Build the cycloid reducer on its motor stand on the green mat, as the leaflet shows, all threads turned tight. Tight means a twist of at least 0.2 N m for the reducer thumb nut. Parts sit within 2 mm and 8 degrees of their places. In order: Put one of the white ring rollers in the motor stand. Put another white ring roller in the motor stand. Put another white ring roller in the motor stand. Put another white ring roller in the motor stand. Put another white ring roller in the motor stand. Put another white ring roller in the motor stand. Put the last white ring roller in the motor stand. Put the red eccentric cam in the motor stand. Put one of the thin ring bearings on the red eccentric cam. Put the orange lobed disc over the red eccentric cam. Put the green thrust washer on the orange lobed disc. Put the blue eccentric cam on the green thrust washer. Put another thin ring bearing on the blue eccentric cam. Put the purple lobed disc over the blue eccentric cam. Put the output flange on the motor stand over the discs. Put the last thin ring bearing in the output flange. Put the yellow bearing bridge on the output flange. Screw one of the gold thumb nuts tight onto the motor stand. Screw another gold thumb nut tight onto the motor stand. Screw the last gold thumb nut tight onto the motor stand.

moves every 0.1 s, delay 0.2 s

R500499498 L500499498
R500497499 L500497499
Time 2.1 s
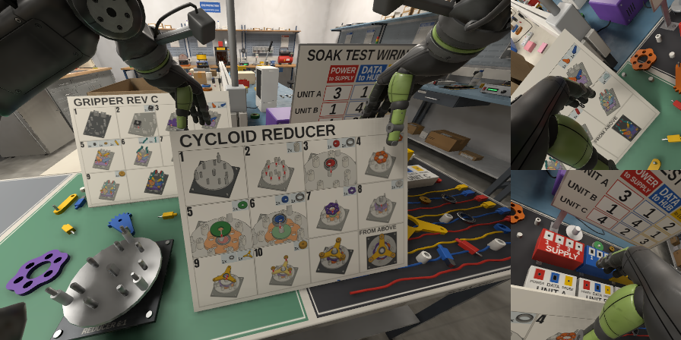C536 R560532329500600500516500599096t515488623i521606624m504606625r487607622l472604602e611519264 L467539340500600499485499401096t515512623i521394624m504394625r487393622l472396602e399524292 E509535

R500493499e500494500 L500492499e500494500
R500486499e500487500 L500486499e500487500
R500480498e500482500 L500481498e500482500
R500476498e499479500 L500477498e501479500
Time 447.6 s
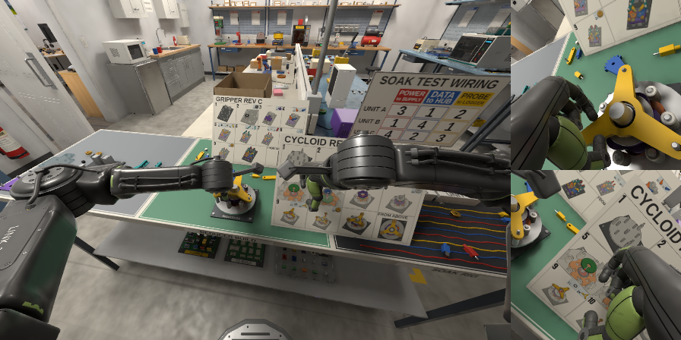C542 R533587321500600500496500600026t517519606i516575608m506544575r490540566l479539560e611550289 L473613345497600507535508407012t516473609i518439611m506455563r490457556l478458551e408563302 E500541

hold
L500501499
hold
hold
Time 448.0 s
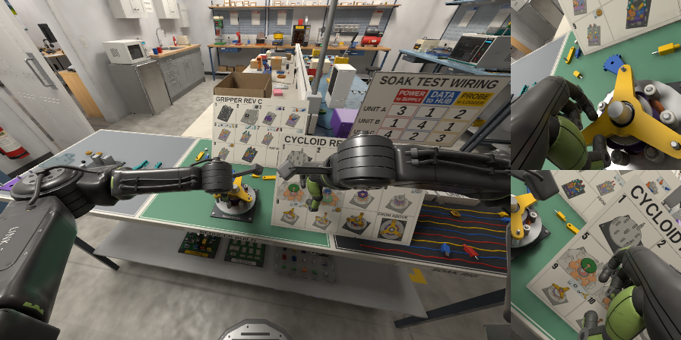C542 R533587321500600500496500600026t517519606i516575608m506544575r490540566l479539560e611550290 L473614345498600507535507407012t516473609i518439611m506455563r490457556l478458551e408564302 E500541

hold
Lt500489494i504518488
Lt500496498i501507497
Lt500501500i500499500
Lt500504500i500497499
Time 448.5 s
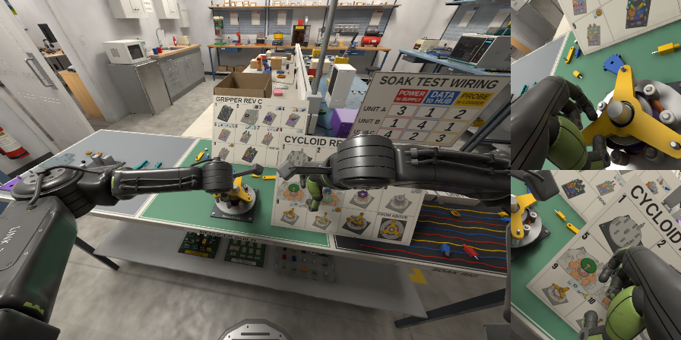C542 R533587321500600500496500600026t517519606i516575608m506544575r490540566l479539560e611550290 L473614346498600507535507407012t516473608i517438611m506455563r490457556l478458551e408564302 E500541

Lt500506501i500495500
Lt499512501i498484498m500501505r500500503l500502504
Lt500505499i499488498m500502507r500501504l500501503
Lt500501498i499494498m500502508r500502507l501502506
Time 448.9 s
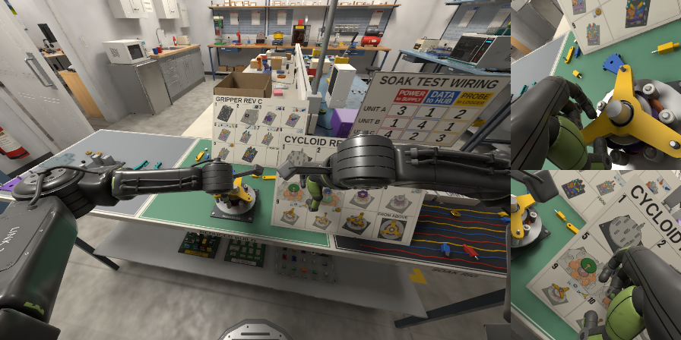C542 R533587321500600500496500600026t517519606i516575608m506544575r490540566l479539560e611550289 L473614345497600507535507407018t516478609i517435611m506455563r490457556l478458551e408564302 E500541

Lt501497498i500501499m500500506r500501504l500500503
Li500502499m500499504r500499504l500500503
L499497499r500500502l500500502
L499487499r500500502
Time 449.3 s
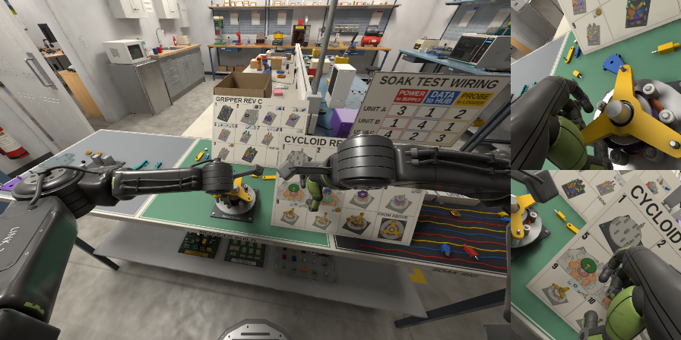C542 R533587321500600500496500600026t517519606i516575608m506544575r490540566l479539560e611550289 L473614345497600507535508407025t516481607i516426608m506457572r490459562l478460556e408564302 E500541

L499476498m500500501
L497469494499504500500r500501501l501500501e492482497
L494468490499509500500r500501501e486480493
L491476486499513500500
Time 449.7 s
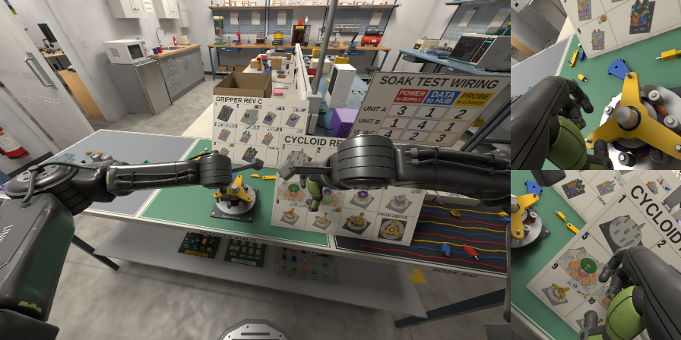C542 R533587321500600500496500600026t517519606i516575608m506544575r490540566l479539560e611550289 L473608345497600507534508406024t517480607i516426608m506456574r490459564l478460558e408562302 E500541

L489488482498516500500r500500501l500501501
L488492482498517500500r500500501
L488495483498517500500
L489496483498517500500
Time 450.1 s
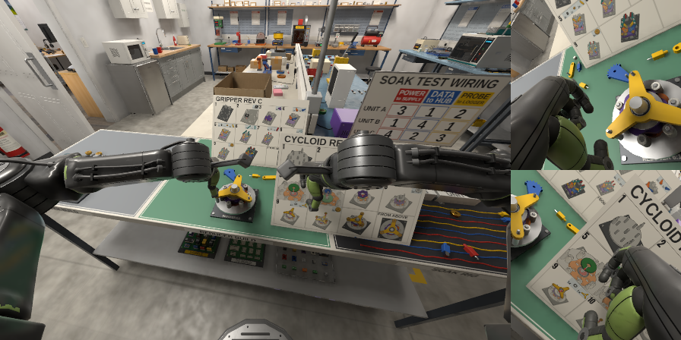C542 R533587321500600500496500600026t517519606i516575608m506544575r490540566l479539560e611550289 L469599339499600505514505401024t517480607i516426608m506456574r490460566l479461559e399556297 E500541

L490496482498517500500
L490496482498516500500
L490495484498515500500
L492496487498513500500
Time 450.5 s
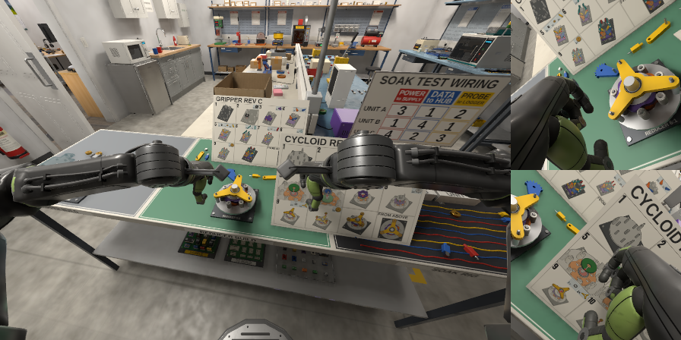C542 R534587321500600500496500600026t517519606i516575608m506544575r490540566l479539560e611550289 L464597331500600503488503401024t517480607i516426608m506456574r490460566l479461560e389555287 E500541

L494497490499509500500
L497498494499505500500
hold
hold
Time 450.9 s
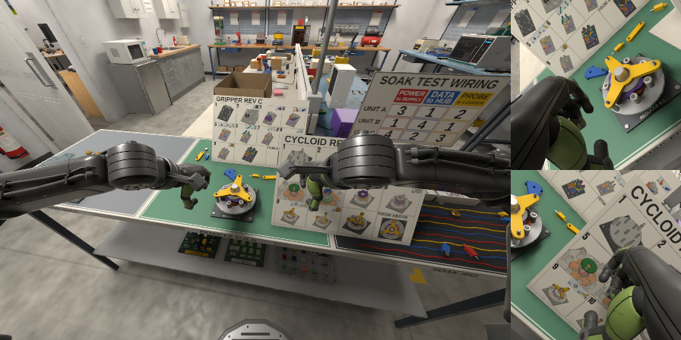C542 R534587321500600500496500600026t517519606i516575608m506544575r490540566l479539560e611550290 L461596326500600501471501404024t517480607i516426608m506456574r490460566l479461560e382555279 E500541

hold
hold
B500499500
B499495501
B497489503
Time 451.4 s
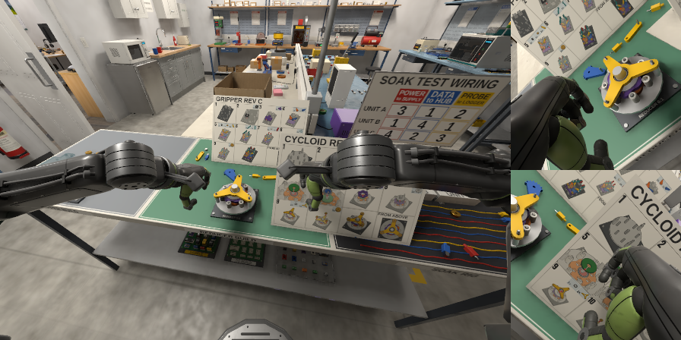C542 R534587321500600500496500600026t517519606i516575608m506544575r490540566l479539560e611550290 L461596326500600500471500404024t517480607i516426608m506456574r490460566l479461560e381555278 E500541

B495483505
B494478506
B493473507
B492467508
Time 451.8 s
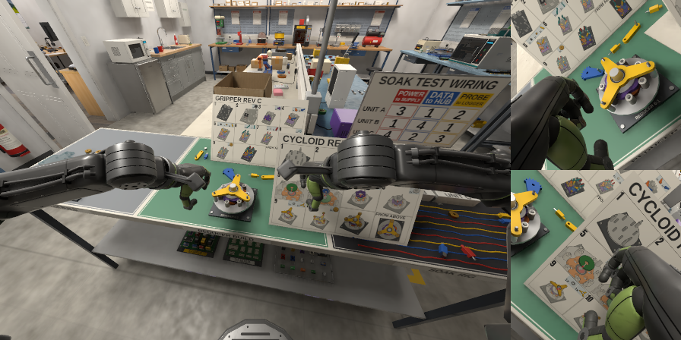C542 R534587321500600500496500600026t517519606i516575608m506544575r490540566l479539560e612550289 L462596326500600500471500404024t517480607i516426608m506456574r490460566l479461560e383555278 E500541

B490462510
B489457511
B488453512
B487449513
